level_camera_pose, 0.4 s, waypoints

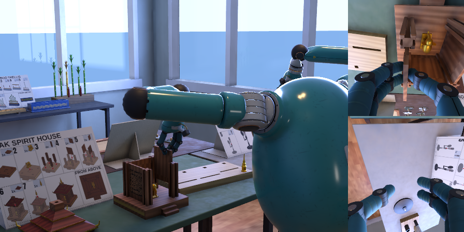R 506 312 2009, -9 93 37, -62 -34 71, 35, tips 0 -26 146, 12 26 146, -12 25 146. L -29 435 1628, -20 94 28, -78 2 -63, 1, tips 0 9 145, 12 -9 146, -12 -9 147. Camera 638, 0 18 98, 100 1 0
R626578752491593537438466571035t500500500i500500500m500500500 L493609657480594528422502437001t500500500i500500500m500500500

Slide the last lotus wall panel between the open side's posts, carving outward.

R627578752491593537438466571035t500499500i500501500m500499500 L493619657480594528422502438000t500485493i500511495m500514494
